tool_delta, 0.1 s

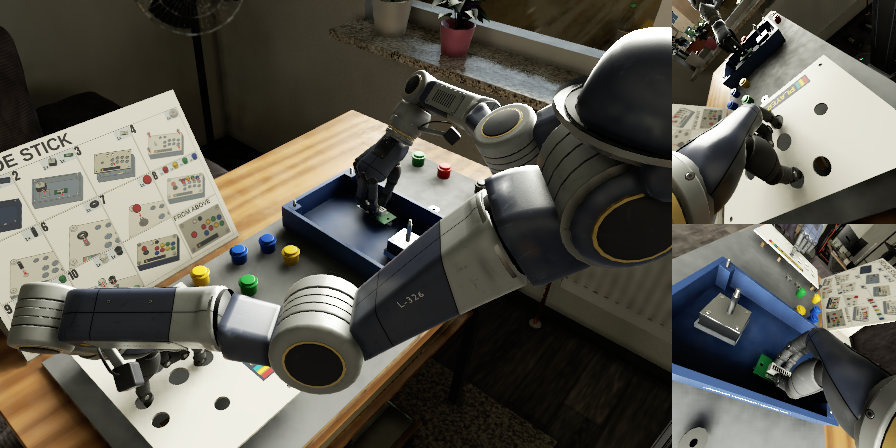R 94 668 907, -3 100 -2, -77 -4 -64, 8, tips 15 33 124, 25 56 126, 5 57 125, -10 43 56, -22 42 51. L -216 670 488, 0 100 0, -67 0 -74, 44, tips 15 -5 124, 16 -85 125, 6 -44 65, -10 -41 58, -21 -40 52. Base. Camera 715, 1 62 78, 100 -2 0

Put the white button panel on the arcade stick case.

R500498507500500500492t504529488i496485494m500487493r500500500l501499501 L500500480500500500485t502466495i502531494m500499498r500500499l500499499 B500500500
